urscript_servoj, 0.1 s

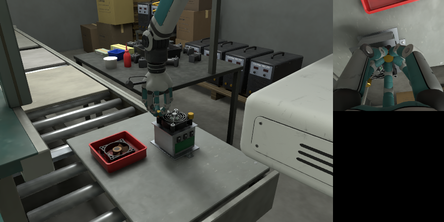R joints 9 64 75 0 40 63, 678 -100 142, -1 0 -100, 31 -95 0, 16, tips 0 -16 147, 15 -6 146, 10 12 147, -10 12 147, -15 -5 146. Torso joints 855. Base. Camera 28 453 566, 66 -60 -44, -68 -73 -1
servoj([0.1610, 1.1236, 1.3171, -0.0030, 0.7045, 1.0999])
rq_move(230)
set_thumb([0.000, -0.016, 0.147])
set_index([0.015, -0.006, 0.146])
set_middle([0.010, 0.012, 0.147])
set_ring([-0.010, 0.012, 0.147])
set_little([-0.015, -0.005, 0.146])
set_torso([0.855])
set_base([0.000, 0.000, 0.0000])

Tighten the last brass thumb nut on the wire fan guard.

servoj([0.1633, 1.1196, 1.3237, 0.0071, 0.6952, 1.5429])
rq_move(254)
set_thumb([0.000, -0.007, 0.142])
set_index([0.004, 0.000, 0.139])
set_middle([0.001, 0.002, 0.140])
set_ring([-0.001, 0.003, 0.141])
set_little([-0.003, -0.003, 0.139])
